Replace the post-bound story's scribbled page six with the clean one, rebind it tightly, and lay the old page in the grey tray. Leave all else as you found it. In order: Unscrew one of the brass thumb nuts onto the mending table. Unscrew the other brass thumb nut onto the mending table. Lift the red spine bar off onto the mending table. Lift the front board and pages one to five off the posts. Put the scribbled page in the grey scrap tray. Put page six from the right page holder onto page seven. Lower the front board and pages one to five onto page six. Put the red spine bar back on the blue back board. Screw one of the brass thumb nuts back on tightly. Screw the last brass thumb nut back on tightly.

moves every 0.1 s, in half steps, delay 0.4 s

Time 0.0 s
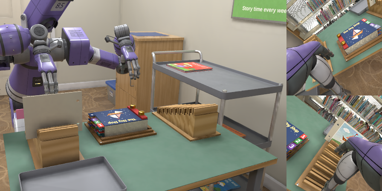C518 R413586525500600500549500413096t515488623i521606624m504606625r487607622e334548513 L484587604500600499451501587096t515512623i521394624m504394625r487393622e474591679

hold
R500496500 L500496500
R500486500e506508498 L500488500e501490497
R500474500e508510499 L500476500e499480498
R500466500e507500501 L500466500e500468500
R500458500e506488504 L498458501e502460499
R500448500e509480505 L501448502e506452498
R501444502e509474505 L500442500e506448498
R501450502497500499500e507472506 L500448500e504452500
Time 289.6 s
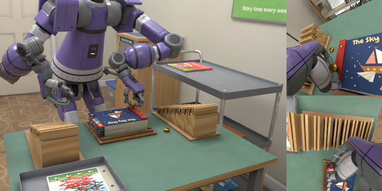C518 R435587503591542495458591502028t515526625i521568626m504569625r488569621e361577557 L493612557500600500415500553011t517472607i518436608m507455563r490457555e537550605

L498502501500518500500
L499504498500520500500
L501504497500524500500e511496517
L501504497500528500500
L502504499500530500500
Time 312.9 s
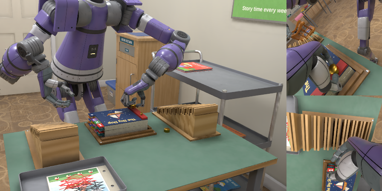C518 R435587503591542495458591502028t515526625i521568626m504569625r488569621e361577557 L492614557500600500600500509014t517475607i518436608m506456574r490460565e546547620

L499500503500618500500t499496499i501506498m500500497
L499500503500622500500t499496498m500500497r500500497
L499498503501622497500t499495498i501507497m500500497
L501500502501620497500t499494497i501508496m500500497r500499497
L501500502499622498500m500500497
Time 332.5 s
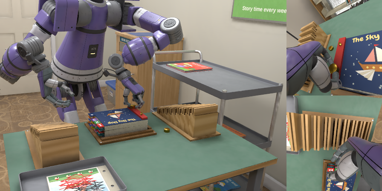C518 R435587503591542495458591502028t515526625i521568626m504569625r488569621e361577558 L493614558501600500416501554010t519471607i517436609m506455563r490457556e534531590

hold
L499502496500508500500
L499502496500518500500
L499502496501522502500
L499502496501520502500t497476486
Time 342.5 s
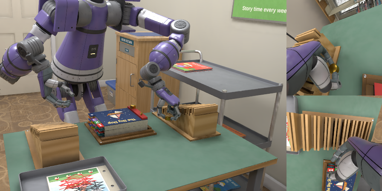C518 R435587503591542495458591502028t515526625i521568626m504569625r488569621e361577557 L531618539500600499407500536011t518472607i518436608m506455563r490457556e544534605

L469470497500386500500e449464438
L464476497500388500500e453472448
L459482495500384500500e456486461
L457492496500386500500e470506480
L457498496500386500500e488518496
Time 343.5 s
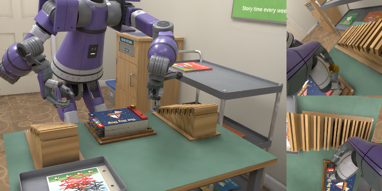C518 R435587503591542495458591502028t515526625i521568626m504569625r488569621e361577557 L516604539500600500516500401011t518472607i518436608m506455563r490457556e523534582

L465508499499400503500
L471514499497416503500
L487520501496438501500
L496518501498460501500
L500510500498482501500
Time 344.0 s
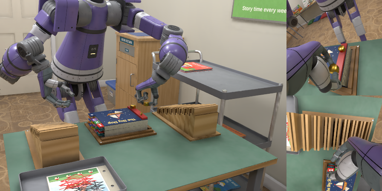C518 R435587503591542495458591502028t515526625i521568626m504569625r488569621e361577557 L505604538501600501593499462011t518472607i518436608m506455563r490457556e535539595

hold
hold
hold
L500502500500500500500
L502508499
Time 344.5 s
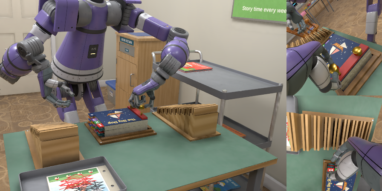C518 R435587503591542495458591502028t515526625i521568626m504569625r488569621e361577557 L501607538500600500599500512011t518472607i518436608m506455563r490457556e542542607

L502512499t499494497i502509495
L500512500
L500510500
L500510500
L500510500
L500508500
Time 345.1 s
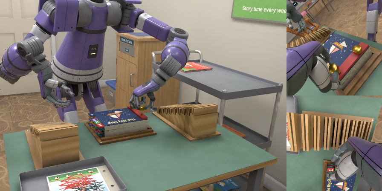C518 R435587503591542495458591502028t515526625i521568626m504569625r488569621e361577557 L502609538500600500599500512011t518472607i518436608m506455563r490457556e542543607

L500506500500502500500
L500504500500506500500
L500504500500508500500
L499502498500512500500
L500502500500514500500
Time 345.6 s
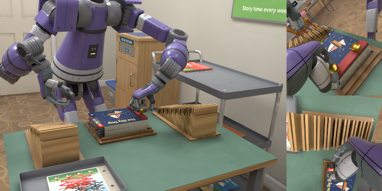C518 R435587503591542495458591502028t515526625i521568626m504569625r488569621e361577557 L502612538500600500599500512011t517472607i518436608m506455563r490457556e541544607

L502500499500516500500
L500500500500518500500
L501500502500518500500
L499500503502520499500
L498502501501522497500
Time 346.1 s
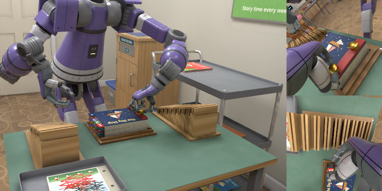C518 R435587503591542495458591502028t515526625i521568626m504569625r488569621e361577557 L502613538500600500600500503011t517471607i518436608m506455563r490457556e540544604

L500502500500524500500
L500502500500528500500
L500500500500534500500
L500502500500538500500
L501502502500546500500
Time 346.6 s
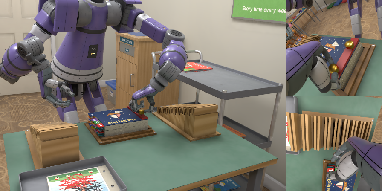C518 R435587503591542495458591502028t515526625i521568626m504569625r488569621e361577557 L502613538500600500599500485011t517471607i518436608m506455563r490457556e537544600

L501502502499556498500
L501502502501564497500
L501502502501570497500
L501502502500572500500
L501502502500574500500
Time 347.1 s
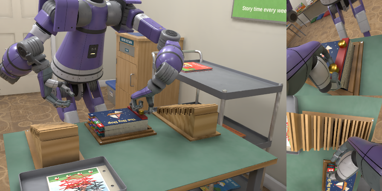C518 R435587503591542495458591502028t515526625i521568626m504569625r488569621e361577557 L501613538499600500588500453011t517471606i518436608m506455563r490457556e530544592

L501502502500576500500
L501502502499576498500e475502486
L501502502499574498500
L501502504500572500500e494502496
L503502503502560499500e498506501
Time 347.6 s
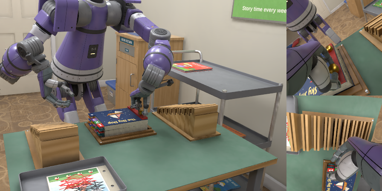C518 R435587503591542495458591502028t515526625i521568626m504569625r488569621e361577557 L501613539500600500542500409011t517471606i518436608m506455563r490457556e519541581

L503502501500532500500
L503502501500508500500
hold
hold
L501502502500532500500e504502505
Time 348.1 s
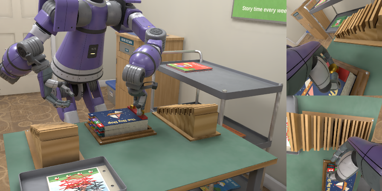C518 R435587503591542495458591502028t515526625i521568626m504569625r488569621e361577558 L501613539500600500478500403011t517472606i518436608m506455563r490457556e515542579

L501502502500564500500e510504509
L501504502501576502500e516510513
L501504502501580502500e522512517
L502502499500580500500
L502502499500578500500e528466506
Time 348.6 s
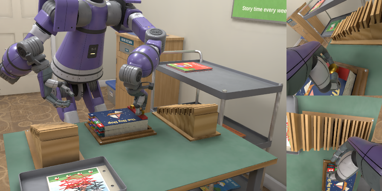C518 R435587503591542495458591502028t515526625i521568626m504569625r488569621e361577557 L501613539500600500470500404011t516471606i518436608m506455563r490457556e515542579

L502502499500578500500
L502502499501578502500
L502502499501578502500
L502502499501578502500e537476522
L501502497500578500500
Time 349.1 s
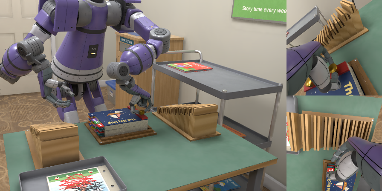C518 R435587503591542495458591502028t515526625i521568626m504569625r488569621e361577557 L502613539501600500411501454011t517471606i518436608m506455563r490457556e521540582

L501502497500578500500
L501502497501578502500t501494497i501509496e539472534
L499502498501572502500e541488544
L499500498500546500500
L499498498
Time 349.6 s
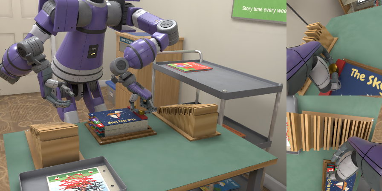C518 R435587503591542495458591502028t515526625i521568626m504569625r488569621e361577557 L502613539501600500403501525011t517471606i518436608m506455563r490457556e530532587

L499496498
hold
hold
hold
hold
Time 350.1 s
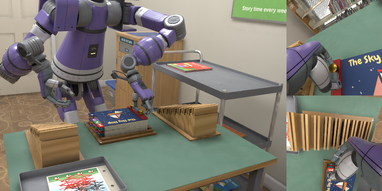C518 R435587503591542495458591502028t515526625i521568626m504569625r488569621e361576558 L502613539501600500427501569011t518472606i518436608m506455563r490457556e537528594

L500500500t500497498i501505498
L500502500501498502500t501500500i500501500
L500502500501496502500t500501500i500499500
L500502500500488500500t500502500i500498500
L498502501500448500500t500503500i500498500
L498502501500406500500t500503500i500497500
L498500501500386500500t499504500i499496500
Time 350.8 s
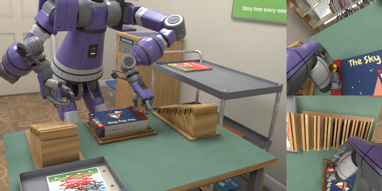C518 R435587503591542495458591502028t515526625i521568626m504569625r488569621e361576558 L502613539500600500426500568011t518472607i517435608m506455563r490457556e538528594

L498500501500380500500t499502500m500501503r500501503
L497500503502380499500m500501507r500501505e442536463
L497500503502382499500m500502507r500502506e445520466
L497500499499382498500m500500506r500501506
L497500499499380498500m500500505r500501505
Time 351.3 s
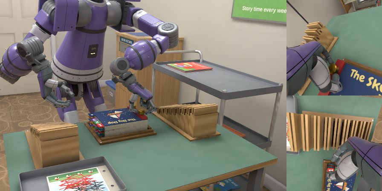C518 R435587503591542495458591502028t515526625i521568626m504569625r488569621e361576558 L502613539499600499400499504018t517477607i517431608m506455563r490457556e530536588

L498502501500382500500
L499500498500382500500e485512495
L501502497500380500500e502500499
L501500497500380500500
L503498497499380498500
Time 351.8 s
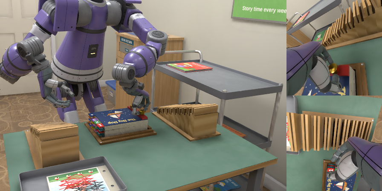C518 R435587503591542495458591502028t515526625i521568626m504569625r488569621e361576558 L501613539500600500451500413018t517477607i517430608m506457573r490460565e516544581

L504500499500382500500
L504502499498382501500
L504502499498382501500
L502500499498382501500e574524598
L503500501498390501500
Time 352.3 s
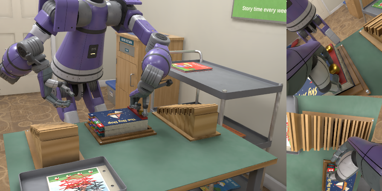C518 R435587503591542495458591502028t515526625i521568626m504569625r488569621e361577557 L501613538500600500557500418018t517477607i517430608m506457574r490460566e518547584

L503498501498430501500
L500498500498476501500
hold
hold
L501502502
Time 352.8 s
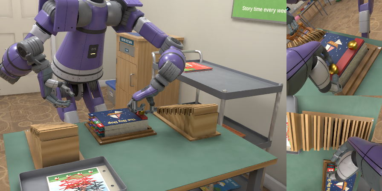C518 R435587503591542495458591502028t515526625i521568626m504569625r488569621e361577557 L502613538500600501600500508018t517477607i517430608m506457574r490460566e536554606

hold
L501502502
L501502502
hold
hold
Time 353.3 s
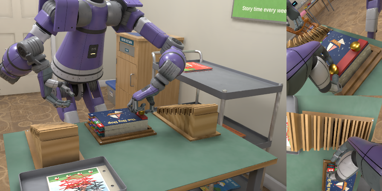C518 R435587503591542495458591502028t515526625i521568626m504569625r488569621e361577557 L501613538500600500599500512018t517477607i517430608m506457574r490460566e537554609

Lt501497500i501503500
L500500500500502500500t501495500i501506500
hold
L500500500500502500500i500506500
L500500500500502500500t499502499i500506499
L500500500500512500500t499500499i500503499
L500502500499552498500t500497498i501504497m500500498r500500498
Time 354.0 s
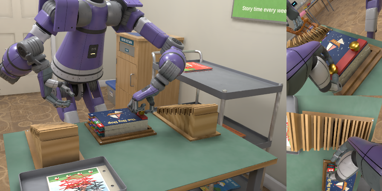C518 R435587503591542495458591502028t515526625i521568626m504569625r488569621e361577557 L501614538500600500599500511015t517475607i517433608m506457574r490460566e537554609

L500502500499594498500t500493497i501506496m500500497r500500497
L498500501502614499500t501496498i501505497m500500497
L498498501502620499500t500498499i501504498m500500497r500500497
L499498503502620499500t500498499m500500497r500500497
L499498503499618498500t499497499i501506498m500500497
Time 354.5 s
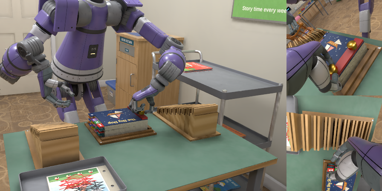C518 R435587503591542495458591502028t515526625i521568626m504569625r488569621e361577557 L501614539500600499600500494012t517474606i518437608m507457573r490460565e535553605

L499498503499620498500t499496498i501506497m500500497r500500497
L499498503501622497500t499495498i501507497m500500497
L499498503501620497500m500500497r500499497
L500500504502620499500m500500497e509488501
L501500504502620499500m500499498e521504515
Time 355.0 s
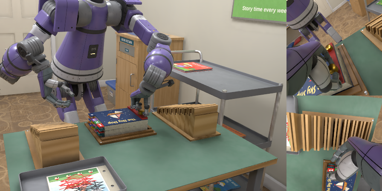C518 R435587503591542495458591502028t515526625i521568626m504569625r488569621e361577557 L501614539499600499542500409010t519472606i518437608m507457568r490460560e519546584

L501498502499620498500r500499499
L500500500498620501500e540448508
L501500502500618500500
L503500501500620500500t498496497m500499499r499499499e550450523
L503500501500620500500
